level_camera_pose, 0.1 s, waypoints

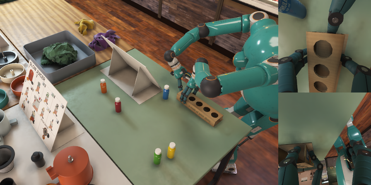R 321 1025 1106, 56 75 -36, 64 -12 76, 126, tips 0 -73 146, 12 74 147, -12 74 147. L 300 1022 1004, -18 97 -16, 73 24 63, 73, tips 0 45 145, 12 -45 147, -12 -44 147. Base. Camera 1052, 0 70 72, 100 -1 0
R580756527556575464564488576126t500500500i500500500m500500500 L575756501482597484573524563073t500500500i500500500m500500500 B500500500

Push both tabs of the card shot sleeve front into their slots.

R578749532559561448574483565126t500498500 L574757500480596482572527563069t500498501m500502500
